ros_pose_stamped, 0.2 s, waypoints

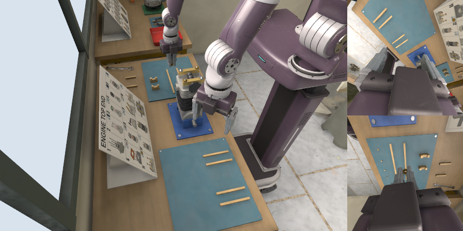R 424 -224 162, 0 0 -100, 99 13 0, 12. L 398 268 282, 0 0 -100, 70 -72 0, 94. Base. Camera 587 657 787, -12 -65 -75, -98 21 -2
right_pose: {position: {x: 0.4239, y: -0.2236, z: 0.1618}, orientation: {x: 0.661, y: 0.751, z: 0.000, w: 0.002}}
right_gripper: {position: 0.0122}
left_pose: {position: {x: 0.3982, y: 0.2681, z: 0.2824}, orientation: {x: 0.927, y: 0.375, z: 0.001, w: 0.000}}
left_gripper: {position: 0.0940}
base: {forward: 0.0000, left: 0.0000, turn_left: 0.000}

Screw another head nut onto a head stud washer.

right_pose: {position: {x: 0.4204, y: -0.1922, z: 0.1918}, orientation: {x: 0.597, y: 0.802, z: 0.001, w: -0.002}}
right_gripper: {position: 0.0076}
left_pose: {position: {x: 0.3983, y: 0.2680, z: 0.2825}, orientation: {x: 0.928, y: 0.373, z: 0.002, w: 0.000}}
base: {forward: 0.0009, left: 0.0006, turn_left: 0.000}
